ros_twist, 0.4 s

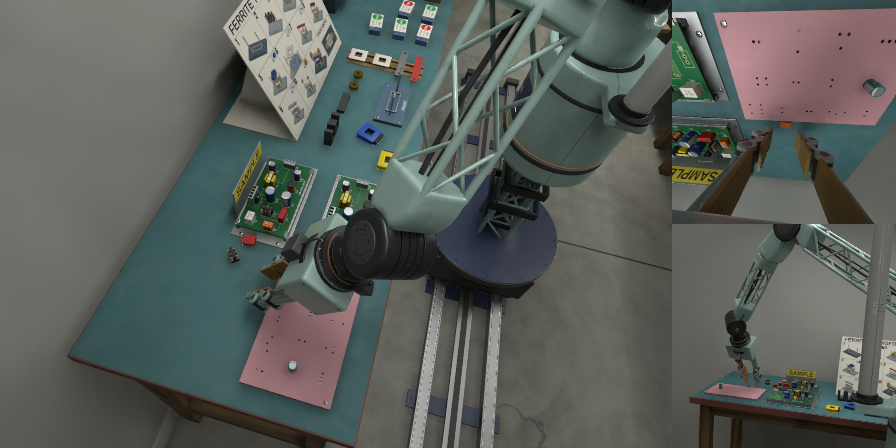R 582 742 47, 55 -7 -84, 12 99 -1, 46. Base. Camera 418 1045 772, 9 -54 -84, -96 -28 7

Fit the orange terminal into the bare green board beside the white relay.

twist: {linear: {x: 0.000, y: 0.000, z: -0.001}, angular: {x: 0.00, y: 0.00, z: 0.00}}
gripper: {position: 0.046}
cmd_vel: {linear: {x: 0.000, y: 0.000}, angular: {z: 0.000}}
